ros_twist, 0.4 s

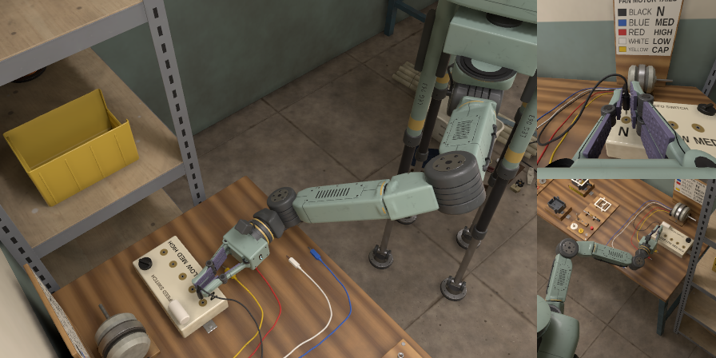R 903 -335 94, 96 -25 -9, -25 -97 0, 11. Camera 1270 64 1042, -54 -34 -77, -49 87 -4

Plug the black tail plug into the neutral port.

twist: {linear: {x: 0.000, y: -0.001, z: -0.010}, angular: {x: 0.00, y: 0.00, z: 0.00}}
gripper: {position: 0.000}
